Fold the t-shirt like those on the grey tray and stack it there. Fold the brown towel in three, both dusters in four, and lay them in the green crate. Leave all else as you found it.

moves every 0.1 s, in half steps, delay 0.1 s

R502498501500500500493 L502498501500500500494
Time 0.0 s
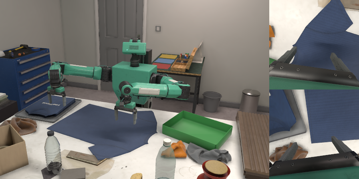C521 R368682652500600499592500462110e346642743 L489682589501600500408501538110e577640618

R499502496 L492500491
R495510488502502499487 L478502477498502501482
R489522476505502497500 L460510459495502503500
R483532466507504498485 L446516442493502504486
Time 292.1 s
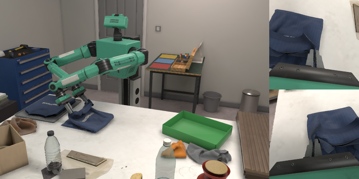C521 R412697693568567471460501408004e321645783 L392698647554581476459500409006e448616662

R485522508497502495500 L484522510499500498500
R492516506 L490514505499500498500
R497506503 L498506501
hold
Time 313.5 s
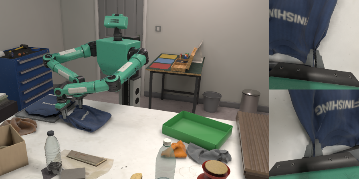C521 R399708698505599491459493409007e325630760 L380709655510599503460506409007e467639652

R518462495500500492500 L519462493493500494500
R519464493500500492500 L521464492493500494500
R517472493502500492500 L518470495495500496500
R514480496502500494500 L514478496496500499500
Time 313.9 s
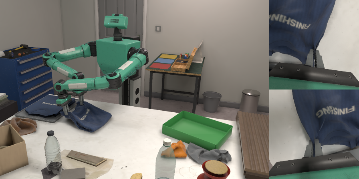C521 R402700696511599491459496409007e325627759 L383701653514599498460503409007e468635650

R509488498 L509488498
L504496501499500498500
hold
hold
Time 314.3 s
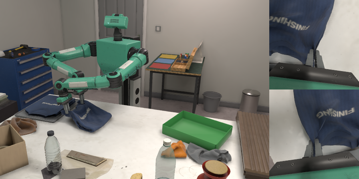C521 R403699696512599491459497409007e325627759 L384700653515599497460503409007e469634650

L502498501
hold
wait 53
R506492500 L506492500499500502500
R511484499501500502500 L511484497501500504500
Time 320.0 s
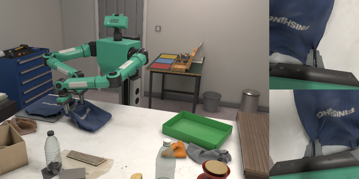C521 R403699696512599491459497409007e326627758 L384700653515599497460503409007e469634649

R516476496503500505500 L514474494500500506500
R519468493505500506500e516472467 L519466493502500507500
R521460492506500508500e520472462 L521460492502500507500
R524456490506500508500e519472464 L523454492502500509500
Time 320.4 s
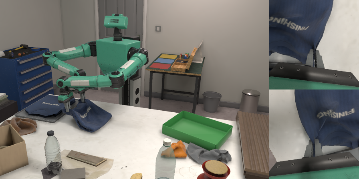C521 R406693695508599494459498409007e329622752 L387694652510599498460502409007e476631646

R523452492506500508500 L523452492503500511500
R521450492505500510500 L521448492503500511500
R521448494505500510500 L519446491502500509500
R518448495506500508500 L518448495502500509500
